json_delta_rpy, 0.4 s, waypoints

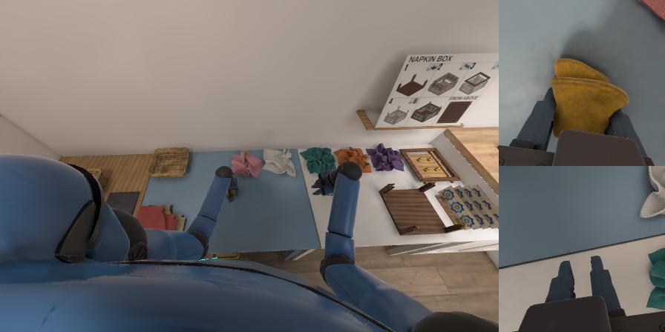R 535 -179 941, 11 22 -97, 93 32 18, 22. L 494 234 797, 15 1 -99, 32 -95 4, 54. Base. Camera 99 19 1690, 54 15 -83, 27 -96 0

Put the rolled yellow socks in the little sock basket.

{"right": {"position": {"x": 0.0, "y": 0.1, "z": 0.0}}, "left": {"position": {"x": -1.8, "y": 5.2, "z": 0.3}, "rotation": {"roll": 0.0, "pitch": -0.1, "yaw": 0.0}, "grip": 0.36}}
